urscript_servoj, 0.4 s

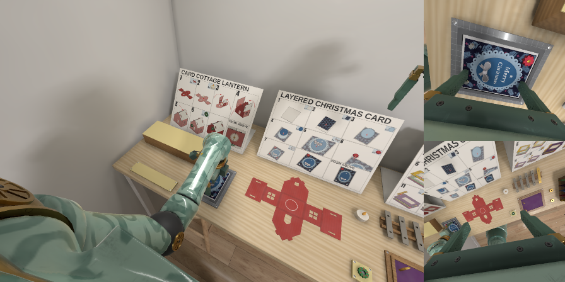R joints 90 -17 42 44 55 164 100, 604 -216 418, 0 0 -100, -17 -99 0, 110. L joints 24 -8 6 77 31 -120 127, 464 218 20, 0 1 -100, 100 0 0, 110. Torso joints 440. Base. Head 29 46. Camera 106 38 659, 61 33 -72, 48 -88 0
servoj([1.5738, -0.2974, 0.7310, 0.7621, 0.9620, 2.8684, 1.7425]) # right
rq_move(0) # right
servoj([0.4121, -0.1378, 0.1030, 1.3489, 0.5412, -2.0928, 2.2160]) # left
rq_move(0) # left
set_torso([0.440])
set_base([0.000, 0.000, 0.0000])
set_head([0.4998, 0.7987])

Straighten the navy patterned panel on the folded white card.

servoj([1.5727, -0.2970, 0.7292, 0.7619, 0.9645, 2.8679, 1.7436]) # right
servoj([0.4152, -0.1474, 0.1092, 1.3878, 0.5680, -2.1637, 2.2455]) # left
set_base([0.000, 0.000, 0.0001])
